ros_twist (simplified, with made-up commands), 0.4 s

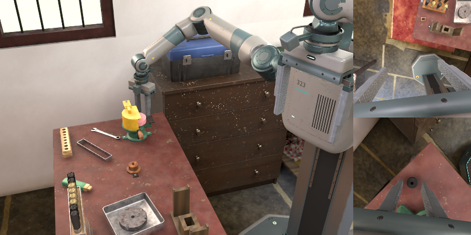R 308 -773 41, 1 0 -100, -27 96 0, 47. L 501 202 546, 0 0 -100, 0 -100 0, 128. Base. Camera 1123 571 972, -51 -68 -52, -79 61 -1

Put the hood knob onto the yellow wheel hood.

right_twist: {linear: {x: -0.001, y: -0.001, z: -0.039}, angular: {x: 0.00, y: 0.00, z: -0.05}}
right_gripper: {position: 0.047}
left_twist: {linear: {x: 0.000, y: 0.000, z: 0.000}, angular: {x: 0.00, y: 0.00, z: 0.00}}
left_gripper: {position: 0.128}
cmd_vel: {linear: {x: 0.000, y: 0.000}, angular: {z: 0.000}}
